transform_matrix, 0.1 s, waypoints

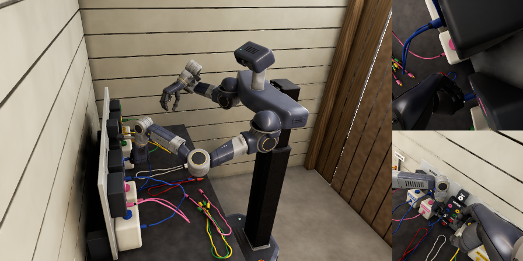R 425 -141 406, 17 22 -96, 95 22 22, 23, tips 15 27 124, 23 66 125, 7 66 125, -10 40 66, -21 40 59. L 636 -40 199, 30 -71 -64, 11 -64 76, 1, tips 14 -37 125, 23 -54 126, 5 -52 126, -10 -40 65, -21 -39 58. Base. Camera 621 1103 1014, -22 -83 -51, -97 25 2
right matrix: -0.260 0.950 0.171 0.425 0.950 0.219 0.224 -0.141 0.175 0.221 -0.959 0.406; gripper: 0.023; thumb: 0.015 0.027 0.124; index: 0.023 0.066 0.125; middle: 0.007 0.066 0.125; ring: -0.010 0.040 0.066; little: -0.021 0.040 0.059
left matrix: 0.947 0.108 0.301 0.636 0.299 -0.639 -0.709 -0.040 0.116 0.761 -0.638 0.199; gripper: 0.001; thumb: 0.014 -0.037 0.125; index: 0.023 -0.054 0.126; middle: 0.005 -0.052 0.126; ring: -0.010 -0.040 0.065; little: -0.021 -0.039 0.058
base: 0.000 0.000 0.000

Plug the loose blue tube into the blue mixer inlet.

right matrix: -0.260 0.950 0.171 0.425 0.950 0.220 0.223 -0.141 0.174 0.221 -0.960 0.406; thumb: 0.015 0.028 0.124; little: -0.021 0.040 0.058
left matrix: 0.951 0.102 0.293 0.636 0.288 -0.639 -0.713 -0.040 0.114 0.762 -0.637 0.199; gripper: 0.000; thumb: 0.017 -0.059 0.116; index: 0.021 -0.044 0.122; middle: 0.005 -0.041 0.120; ring: -0.010 -0.040 0.062; little: -0.020 -0.039 0.055
